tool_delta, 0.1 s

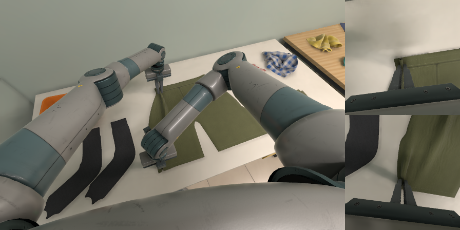R -52 704 175, -1 100 0, 94 0 33, 8. L -75 704 603, 0 100 0, 94 1 33, 8. Base. Head -10 58. Camera 1520, 0 85 53, 100 0 0

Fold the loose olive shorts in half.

R499504481500499501501 L501503491500500500497 B500500500
